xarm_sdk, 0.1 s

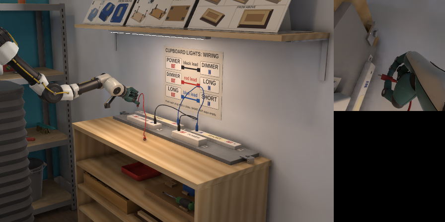R 726 -228 82, 77 -34 -54, 41 91 0, 1, tips 19 34 106, 20 56 108, 7 45 62, -10 42 56, -22 41 51. Base. Camera -561 -1989 568, 62 74 -24, 77 -64 0
arm.set_servo_cartesian([725.7, -227.8, 81.6, 179.8, 57.6, 155.8])
arm.set_gripper_position(11)
arm.move_thumb(19.1, 34.0, 106.2)
arm.move_index(20.0, 55.6, 108.4)
arm.move_middle(6.6, 44.8, 62.5)
arm.move_ring(-10.0, 42.4, 56.1)
arm.move_little(-21.7, 41.5, 51.2)
base.move(0.0, 0.0, 0.0)

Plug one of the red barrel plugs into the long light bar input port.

arm.set_servo_cartesian([738.8, -225.6, 74.6, 180.0, 58.0, 156.5])
arm.set_gripper_position(4)
arm.move_thumb(20.1, 49.9, 97.3)
arm.move_index(21.5, 39.7, 97.5)
arm.move_middle(6.6, 44.8, 63.3)
arm.move_ring(-10.6, 42.0, 56.4)
arm.move_little(-21.0, 40.7, 51.8)
